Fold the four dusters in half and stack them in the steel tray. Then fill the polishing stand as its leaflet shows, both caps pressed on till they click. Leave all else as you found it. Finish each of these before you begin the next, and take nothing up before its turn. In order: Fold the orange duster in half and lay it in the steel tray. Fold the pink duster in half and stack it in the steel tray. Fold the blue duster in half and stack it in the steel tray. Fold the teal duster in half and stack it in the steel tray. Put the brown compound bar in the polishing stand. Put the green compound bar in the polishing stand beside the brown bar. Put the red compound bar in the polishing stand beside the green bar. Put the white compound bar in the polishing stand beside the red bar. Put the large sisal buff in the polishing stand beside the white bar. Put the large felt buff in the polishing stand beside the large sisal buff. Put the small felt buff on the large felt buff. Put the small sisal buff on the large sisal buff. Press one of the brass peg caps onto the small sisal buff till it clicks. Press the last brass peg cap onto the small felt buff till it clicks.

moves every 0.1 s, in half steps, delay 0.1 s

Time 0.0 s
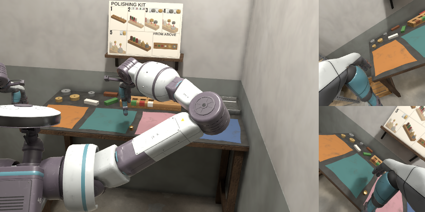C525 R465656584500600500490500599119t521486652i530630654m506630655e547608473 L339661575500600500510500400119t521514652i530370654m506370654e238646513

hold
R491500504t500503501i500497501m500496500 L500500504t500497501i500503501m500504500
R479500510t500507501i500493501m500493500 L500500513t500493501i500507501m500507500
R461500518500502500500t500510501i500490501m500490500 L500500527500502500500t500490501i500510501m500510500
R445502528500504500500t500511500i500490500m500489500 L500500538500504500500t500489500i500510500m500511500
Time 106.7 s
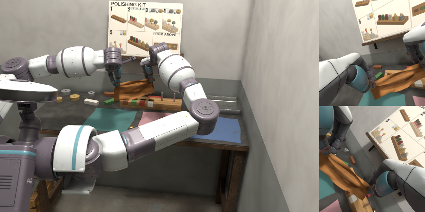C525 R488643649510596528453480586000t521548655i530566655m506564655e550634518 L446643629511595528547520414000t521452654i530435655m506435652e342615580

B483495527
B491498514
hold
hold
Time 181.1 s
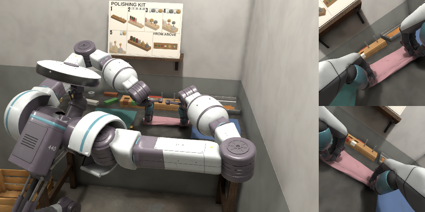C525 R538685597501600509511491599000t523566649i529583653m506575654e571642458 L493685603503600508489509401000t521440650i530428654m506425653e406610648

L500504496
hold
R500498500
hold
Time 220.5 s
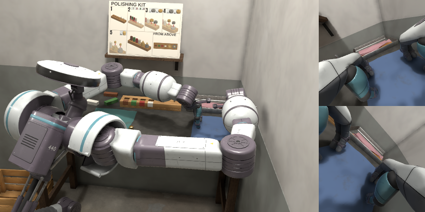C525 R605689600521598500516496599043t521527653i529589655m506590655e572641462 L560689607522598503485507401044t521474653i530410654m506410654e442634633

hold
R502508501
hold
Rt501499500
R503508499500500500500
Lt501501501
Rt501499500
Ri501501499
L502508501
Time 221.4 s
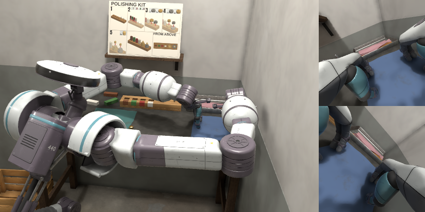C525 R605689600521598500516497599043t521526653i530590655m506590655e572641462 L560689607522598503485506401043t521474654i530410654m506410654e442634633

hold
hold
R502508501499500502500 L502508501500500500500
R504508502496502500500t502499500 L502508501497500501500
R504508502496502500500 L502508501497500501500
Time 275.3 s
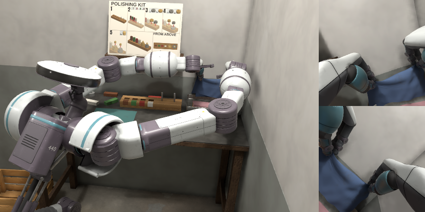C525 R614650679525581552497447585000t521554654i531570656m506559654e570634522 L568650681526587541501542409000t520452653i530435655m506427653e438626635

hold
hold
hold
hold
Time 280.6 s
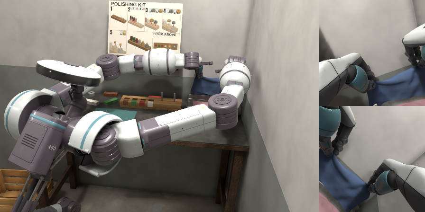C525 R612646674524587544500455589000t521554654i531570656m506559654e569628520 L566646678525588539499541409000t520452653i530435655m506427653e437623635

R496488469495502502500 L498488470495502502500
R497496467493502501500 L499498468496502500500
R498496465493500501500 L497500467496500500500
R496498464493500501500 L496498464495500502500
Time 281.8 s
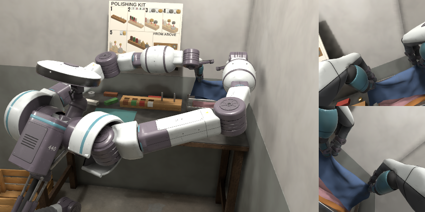C525 R609642649524592532503467594000t521554654i531570656m506559654e572624499 L563643653525592530497531405000t520453654i531438655m506427653e437620634

R493500461495500502500t501512496 L496500460495502502500e497466489
R496504460495500502500 L496504460495500502500t503486496i498509497e501476489
R497508458495500502500 L497508458496500500500
R497516458495502502500 L496516460495502502500t503487496
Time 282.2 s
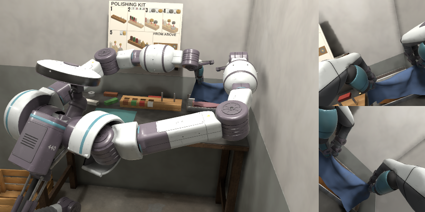C525 R608642640524593528505470595000t521554654i531570656m506559654e573624492 L562643644525593527496528404000t520453654i531437655m506427653e436614632

R497518462496502500500t501513496 L497518462
R496522464496500500500t501512496 L497522462495500502500
R496524469 L499526468
R499526475497500501500 L498528477497500501500
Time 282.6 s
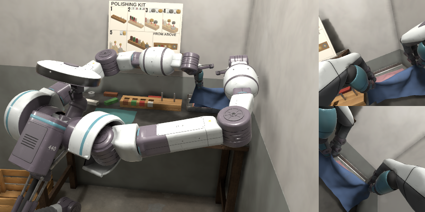C525 R607647631524594525505473596000t522554654i531571656m506559654e573626484 L561647636525594523495525403000t519452653i530436655m506427653e437616632

R498534486 L498534483e501510503
R499538488497500501500 L497538487e500512504
R498542490 L499540488e500518504
R499540488 L500540487e503518504
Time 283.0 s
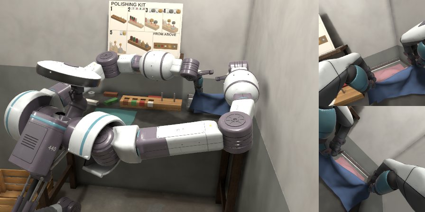C525 R606654627523594523505475597000t522554654i531570656m506559654e573629480 L561654631524594522495524403000t519452653i530436655m506427653e438619633

R498540486 L499540484
R499536484 L498538481
R498534481 L497536480
R498536479 L498536479
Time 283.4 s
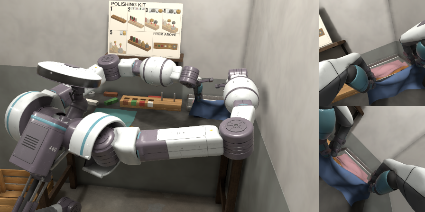C525 R606662624523594523505475597000t522554654i531570656m506559654e574633476 L561662628524594522495524403000t519452653i530436655m506427653e439624633

R498534477 L498534477497500501500
R498532477 L498532474e506508496
R498530474 L497528471e507506495
R496528473 L496526469
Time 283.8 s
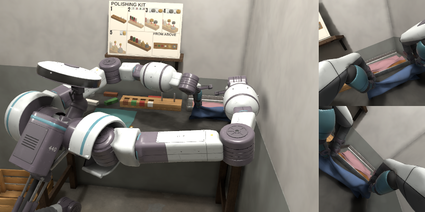C525 R606670619523595523505475597000t522554654i531570656m506559654e573636470 L560670623524595521495523403000t519452653i530436655m506427653e441627633

R497530471 L496530469497502501500
R500528473 L498530470
R498524474 L498528470497500501500
R498522474 L498526470496500500500
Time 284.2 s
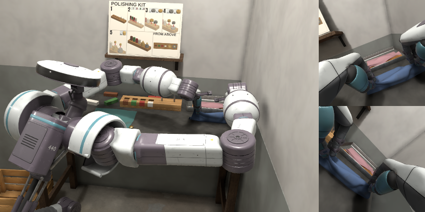C525 R605676613523595523505475597000t522554654i531570656m506559654e572639464 L559676616524595520494522403000t519452653i530436655m506427653e442630632

R496522473497502501500 L498526470495500502500
R498522474 L498526470495502502500e510510494
R498518477 L497524471
R498516479 L497520476497500501500
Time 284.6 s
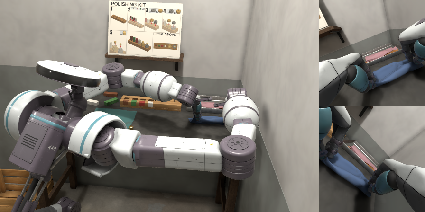C525 R604680607523595522506476597000t522554654i531571656m506559654e571641459 L559682609524596517494519402000t519452653i530436655m506427653e444634631

R499512484 L498514481497500501500
R498508490 L500510487
hold
hold
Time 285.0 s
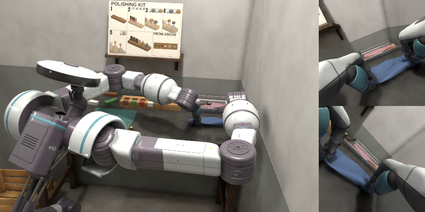C525 R604683604523595522506476597000t522554654i531571656m506559654e571643455 L558685605524596516493518402000t519452653i530436655m506427653e446636630

hold
hold
L498496499t503489497i500509497m500499501
L498494499t503498499i500499500m500494501
Lt502516501i500481502m500484502
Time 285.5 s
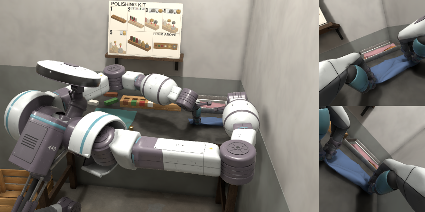C525 R604683604523595522506476597000t522554654i531571656m506559654e571643455 L558685605524596515493517402000t519452653i530436655m506427653e446636630

Lt502527500i500470500m500481501
Lt502527500i500471500m500483501
Li500480498m500490500
Lt500507499i500492498
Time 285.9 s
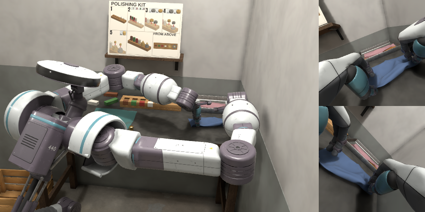C525 R604683604523595522506476597000t522554654i531571656m506559654e571643455 L558684605524596515493517402044t521474654i530411656m506408655e446636630

hold
hold
hold
hold
hold
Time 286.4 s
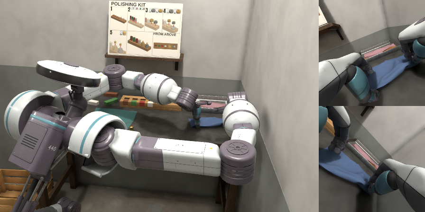C525 R604683604523595522506476597000t522554654i531571656m506559654e571643455 L558684605524596515493517402057t521481653i530403654m506403655e446636630

L500494500496502500500e494490504
L500488500490502502500e488478505
L498484499487502503500e489472503
L499486497487504503500e488478505
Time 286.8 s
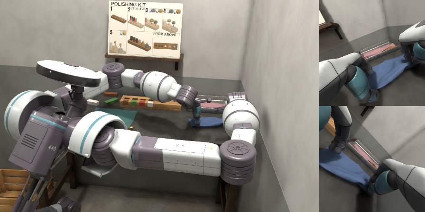C525 R604683604523595522506476597000t522554654i531571656m506559654e571643455 L558683604523597511492513401057t521481653i530403654m506403655e445633631

L501486498487504503500e494488504
L500486500490502502500
L500490500493502501500
hold
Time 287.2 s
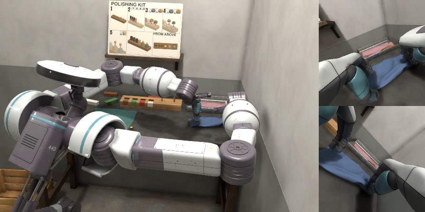C525 R604683604523595522506476597000t522554654i531571656m506559654e571643455 L558680604522598503490505401057t521481653i530403654m506403655e443630632

L500502500500500500500
hold
L500500500
hold
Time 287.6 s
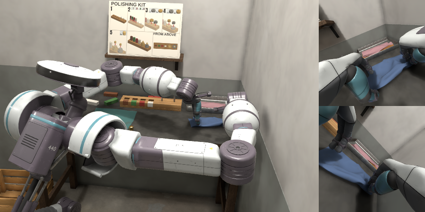C525 R604683604523595522506476597000t522554654i531571656m506559654e571643455 L558680604522598502489504401057t521481653i530403654m506403655e443631632

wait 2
L501510498
L502520496
L502524496
L504522497
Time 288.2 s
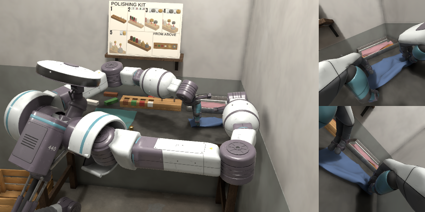C525 R604683604523595522506476597000t522554654i531571656m506559654e571643455 L558683603522598502489504401057t521481653i530403654m506403655e443632632

L504520497
L502518496
L501512498
hold
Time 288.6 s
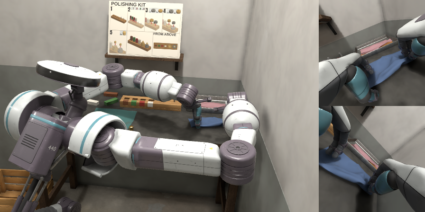C525 R604683604523595522506476597000t522554654i531571656m506559654e571643455 L558687602522598502489504401057t521481653i530403654m506403655e444635632

hold
hold
L500504500
L500512500
L500516500
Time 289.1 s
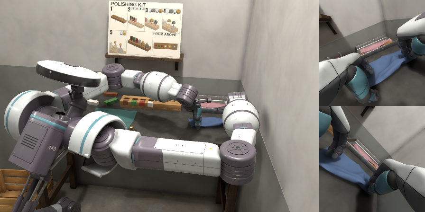C525 R604683604523595522506476597000t522554654i531571656m506559654e571643455 L559688603522598502489504401057t521481653i530403654m506403655e444635632

L500512500
hold
L501506498499500502500
hold
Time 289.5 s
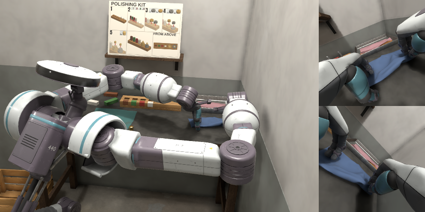C525 R603683604523595522506476597000t522554654i531571656m506559654e571643455 L558689603522598503489505401057t521481653i530403654m506403654e444636632

hold
L500504500t500496500i500503500m500503500
Lt500495500i500504500m500505500
Li500504500
Lt500496500i500504500m500505500
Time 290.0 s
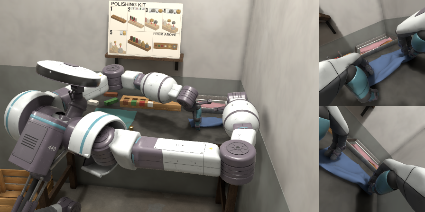C525 R604683604523595522506476597000t522554654i531571656m506559654e571643455 L558689603521598503489505401052t522478653i530406654m506404654e444636632

Lt500497500i500504500m500505500
Lt500497500m499500500
Lt500497500i500504500
Lt500497500m500499500
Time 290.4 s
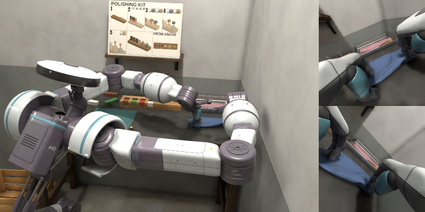C525 R604683604523595522506476597000t522554654i531571656m506559654e571643455 L558689603521598503489505401045t522474653i530410654m506406654e444636632

Lt500497500i500503500
Lt500497500i500503500
Lt500497500i500503500
Lt499497500i500503500
L501502498500498500500t499497500i500503500
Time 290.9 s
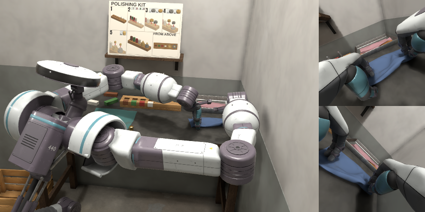C525 R604683604523595522506476597000t522554654i531571656m506559654e571643455 L558689603521598503489505401040t522471653i530415654m506405654e444636632

Lt500497500i500503500
L501502498500500500500t500497500i500503500
L500502500503500499500t500497500i500503500
Lt500497500i500503500
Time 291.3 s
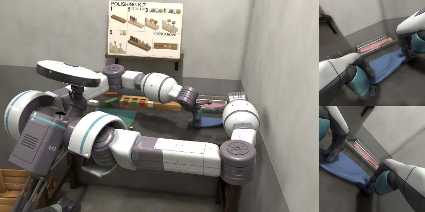C525 R604683604523595522506476597000t522554654i531571656m506559654e571643455 L559689602521598503490505401035t521467653i530418654m506405654e445636631

Lt500497500i500503500
Lt500497500i500503500
Lt500496500i500503500
Li500503500
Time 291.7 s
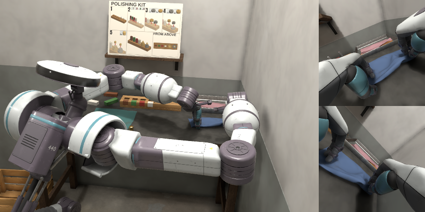C525 R604683604523595522506476597000t522554654i531571656m506559654e571643455 L558689602521598504490506401032t522466653i530422654m506405655e445636631

Lt500496500i500503501
Lt500496500i500503501
Lt500495500i500505500
Lt500495500i500507500
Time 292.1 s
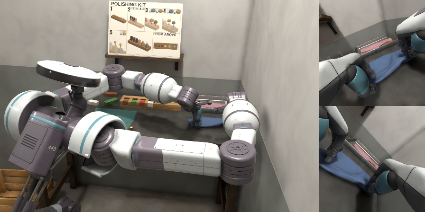C525 R604683604523595522506476597000t522554654i531571656m506559654e571643455 L558689602521598504490506401027t522463654i530425655m506405655e445636631

L500504500t500494500i500507500
Lt500494500i500506500
Lt499494499i500507499
Lt499493499i500507499
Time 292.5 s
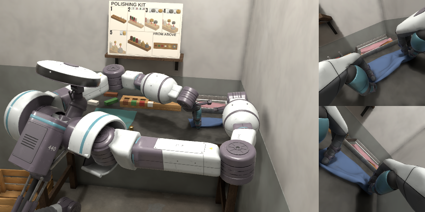C525 R604683604523595522506476597000t522554654i531571656m506559654e571643455 L558689602521598504490506401020t522459654i530433655m506405655e445636631

Lt499493499
hold
Lt500493499
Lt500495499i500504499m500501500
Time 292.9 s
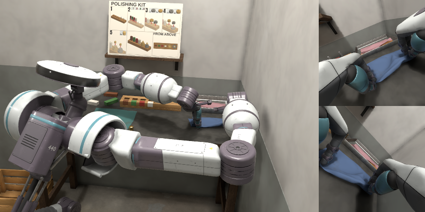C525 R604683604523595522506476597000t522554654i531571656m506559654e571643455 L558689602521598504490506401014t522455654i530437655m506405654e445636631

Lt501487495i499510496m500504499
Lt502479492i499515494m500507498
L501502503t502476491i499517493m500507498
L502500501
hold
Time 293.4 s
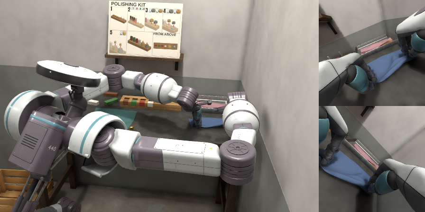C525 R604683604523595522506476597000t522554654i531570656m506559654e571643455 L558689602521598504490506401006t521451653i533438655m506412653e445636631

Lt503486495i495512495m500499501
L500500500t504495498i495507497m500497501
L500502500t505497499
hold
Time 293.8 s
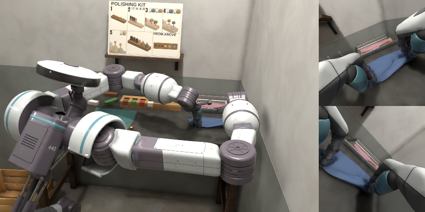C525 R603683604523595522506476597000t522554654i531570656m506559654e571643455 L559689602521598504490507401001t516446651i531438655m506411653e445636631

L500504500t507495499i498510496
Lt507492498i498511496m500501500
Lt507490497i498513495
Lt508488496i498514494m500502500
Lt508486496i499516494m500503500
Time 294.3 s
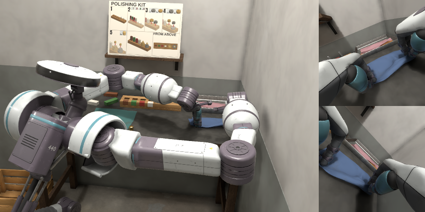C525 R603683604523595522506476597000t522554654i531570656m506559654e571643455 L559689602521598505490507401001t515446651i530438655m506411653e445636631

Lt508485495i499516493
hold
hold
Lt508486495
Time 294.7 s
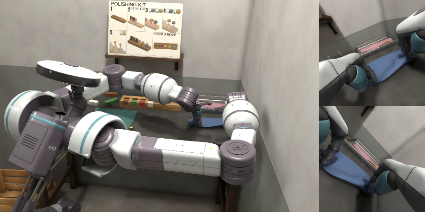C525 R603683604523595522506476597000t522554654i531570656m506559654e571643455 L559689603521598505490507401000t515445651i531437655m506412653e445636631

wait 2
L501488503
L502480505496502500500
L500484504t508488496i498515494
R500500500 Lt507495499i498510496m500498501
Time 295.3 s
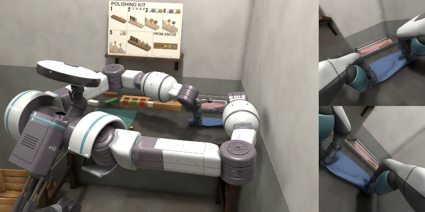C525 R604683604523595522506476597000t522554654i531570656m506559654e571643455 L559687603521598503489505401000t515445651i531437655m506414653e445635632

Lt507497500i498509497m500497501
hold
hold
L499498502t507502501i500503499m500498500
L501496503t507518503i500486502m500496500
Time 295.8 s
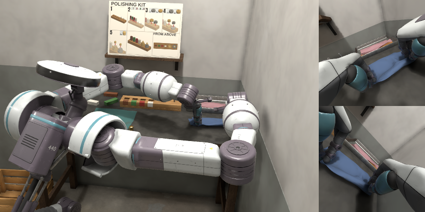C525 R604683604523595522506476597000t522554654i531570656m506559654e571643455 L559686603521598503489505401001t515445651i530437655m506411654e444635632

L500492504497500501500t507532502i500473501m500493500
L501490507t506532502i499470500
L502490510497500501500t501521500
L503494513496500500500i500489498
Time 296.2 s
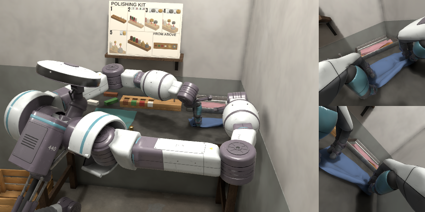C525 R604683604523595522506476597000t522554654i531570656m506559654e571643455 L559685604521598501489504401042t521472654i530415656m506405654e444635632

L502496514496500500500
L502500514496500500500
L503500511
L504500506497502501500
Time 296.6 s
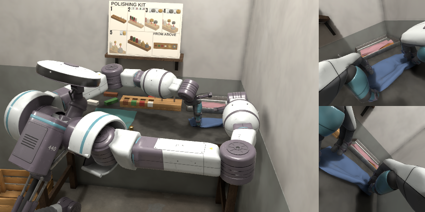C525 R604683604523595522506476597000t522554654i531570656m506559654e571643455 L559684607521598498489501401057t521481653i530404654m506404654e443636633

hold
L499500502
hold
hold
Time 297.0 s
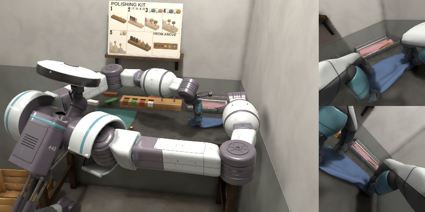C525 R604683604523595522506476597000t522554654i531570656m506559654e571643455 L560684608520598497489499401057t521481653i530404654m506404654e442636634

hold
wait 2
L503512499
L503522499e503508499
L500518500e500500500
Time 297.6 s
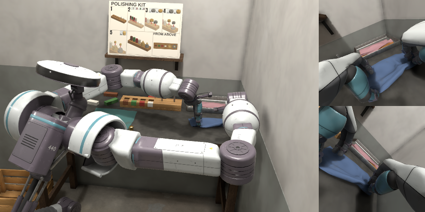C525 R604683604523595522506476597000t522554654i531570656m506559654e571643455 L560686607520598497489499401057t521481653i530404654m506404654e442637634

Le500498500
hold
L500500500
hold
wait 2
